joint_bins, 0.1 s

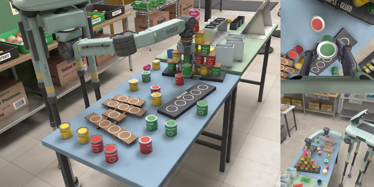R joints -18 101 -89 77 -80 93 -47, 549 505 130, 0 0 -100, 60 80 0, 52. Torso joints 607. Base. Camera 1638 -418 769, -76 43 -48, 53 84 -8

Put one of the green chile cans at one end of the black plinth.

125 127 126 119 128 128 137 91 128 128 128 128
